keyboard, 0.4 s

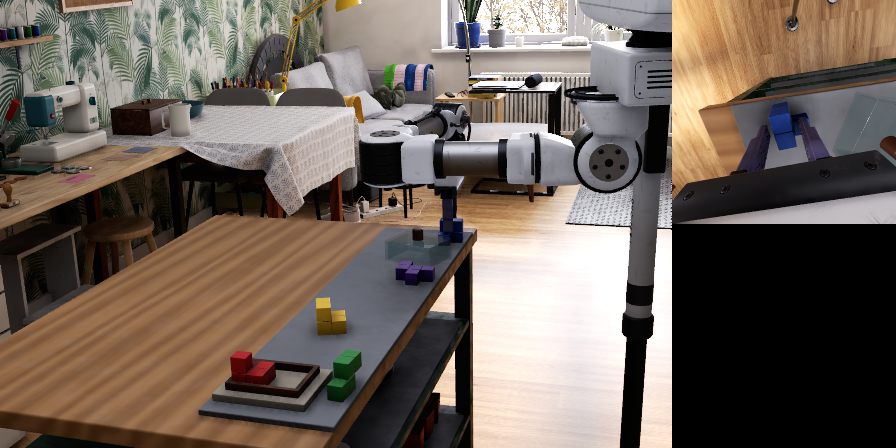R 218 546 1908, 0 100 -1, -26 0 -97, 41. Base. Camera 1466, -1 27 96, 100 4 0

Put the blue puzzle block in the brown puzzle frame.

> x27
